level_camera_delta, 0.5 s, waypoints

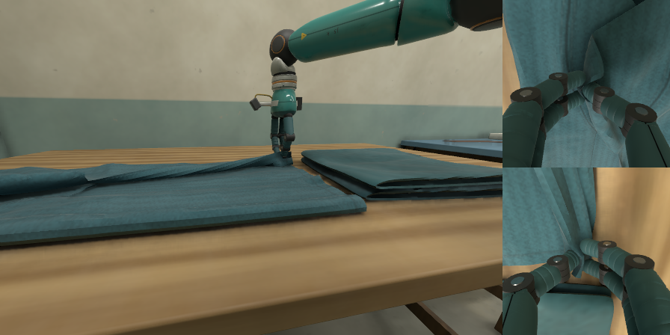R 81 74 446, 1 100 0, -18 0 98, 0, tips 0 -14 145, 12 2 146, -12 3 146. L -378 62 195, 0 100 0, -18 0 98, 0, tips 0 5 146, 12 -8 147, -12 -8 147. Base. Head 0 15. Camera 115, 0 26 97, 100 0 0

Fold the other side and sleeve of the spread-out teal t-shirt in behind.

R500500501500500501579t500465500i500545501m500545500 L500500500500500500577t500544499i500461499m500460499 E499500
